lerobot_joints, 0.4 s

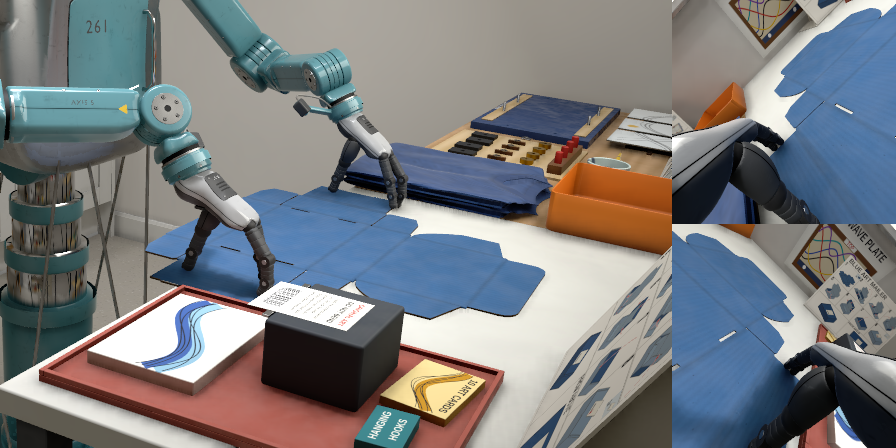R joints 44 48 -58 108 26 -67 56, 508 -235 817, -2 0 -100, 100 0 -2, 96, tips 16 -12 123, 21 106 124, 4 107 125. L joints 30 37 -37 107 21 -74 41, 508 228 816, -3 0 -100, -100 1 3, 96, tips 15 12 123, 21 -106 124, 4 -107 125. Torso joints 303. Base. Camera 1071 -1217 1281, -37 87 -32, 90 42 9
{"right_j1.pos": 44.4, "right_j2.pos": 48.1, "right_j3.pos": -58.3, "right_j4.pos": 107.6, "right_j5.pos": 26.3, "right_j6.pos": -67.0, "right_j7.pos": 56.5, "right_grip.pos": 100, "right_thumb_x.pos": 15.6, "right_thumb_y.pos": -12.3, "right_thumb_z.pos": 123.0, "right_index_x.pos": 21.2, "right_index_y.pos": 105.9, "right_index_z.pos": 124.1, "right_middle_x.pos": 4.2, "right_middle_y.pos": 106.7, "right_middle_z.pos": 125.5, "left_j1.pos": 30.5, "left_j2.pos": 37.3, "left_j3.pos": -37.2, "left_j4.pos": 107.2, "left_j5.pos": 21.0, "left_j6.pos": -73.8, "left_j7.pos": 41.3, "left_grip.pos": 100, "left_thumb_x.pos": 15.1, "left_thumb_y.pos": 12.2, "left_thumb_z.pos": 123.0, "left_index_x.pos": 21.1, "left_index_y.pos": -105.6, "left_index_z.pos": 123.9, "left_middle_x.pos": 4.0, "left_middle_y.pos": -107.2, "left_middle_z.pos": 125.3, "t1.pos": 302.6, "forward.pos": 0.0, "left.pos": 0.0, "turn_left.pos": 0.0}

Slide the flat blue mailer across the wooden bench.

{"right_j1.pos": 43.7, "right_j2.pos": 48.7, "right_j3.pos": -58.3, "right_j4.pos": 108.7, "right_j5.pos": 26.7, "right_j6.pos": -67.4, "right_j7.pos": 56.8, "right_grip.pos": 100, "right_thumb_x.pos": 15.6, "right_thumb_y.pos": -12.5, "right_thumb_z.pos": 123.3, "right_index_x.pos": 21.2, "right_index_y.pos": 105.6, "right_index_z.pos": 124.3, "right_middle_x.pos": 4.3, "right_middle_y.pos": 102.6, "right_middle_z.pos": 126.7, "left_j1.pos": 29.6, "left_j2.pos": 37.8, "left_j3.pos": -37.0, "left_j4.pos": 108.3, "left_j5.pos": 21.3, "left_j6.pos": -74.3, "left_j7.pos": 41.7, "left_grip.pos": 100, "left_thumb_x.pos": 15.2, "left_thumb_y.pos": 12.0, "left_thumb_z.pos": 123.1, "left_index_x.pos": 21.1, "left_index_y.pos": -100.2, "left_index_z.pos": 125.8, "left_middle_x.pos": 4.1, "left_middle_y.pos": -103.7, "left_middle_z.pos": 126.2, "t1.pos": 302.3, "forward.pos": 0.2, "left.pos": 0.0, "turn_left.pos": 0.0}
